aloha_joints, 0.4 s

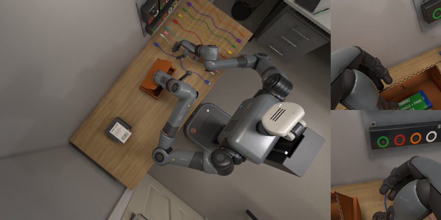R joints 13 40 -26 126 12 -67 90, 589 -144 970, 35 54 -76, 88 -47 7, 30, tips 17 23 124, 26 70 124, 6 70 125, -15 71 121. L joints 53 43 -47 125 34 -96 82, 554 32 1044, 9 -16 -98, -99 -12 -7, 31, tips 17 -23 124, 26 -70 125, 6 -70 124, -15 -71 122. Torso joints 637. Base. Camera 394 238 2068, 5 -7 -100, -81 -59 0
[0.924, 0.749, -0.825, 2.181, 0.595, -1.676, 1.433, 0.32, 0.017, -0.023, 0.124, 0.026, -0.070, 0.125, 0.006, -0.070, 0.124, -0.015, -0.071, 0.122, 0.232, 0.706, -0.456, 2.196, 0.217, -1.166, 1.574, 0.31, 0.017, 0.023, 0.124, 0.026, 0.070, 0.124, 0.006, 0.070, 0.125, -0.015, 0.071, 0.121, 0.637, 0.000, 0.000, 0.000]

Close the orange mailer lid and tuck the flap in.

[0.923, 0.749, -0.825, 2.181, 0.596, -1.676, 1.434, 0.32, 0.017, -0.023, 0.124, 0.026, -0.071, 0.124, 0.006, -0.070, 0.124, -0.015, -0.070, 0.121, 0.450, 0.775, -0.409, 1.995, 0.759, -1.084, 1.239, 0.31, 0.017, 0.023, 0.124, 0.026, 0.070, 0.125, 0.006, 0.070, 0.125, -0.015, 0.071, 0.121, 0.637, 0.000, 0.000, 0.000]
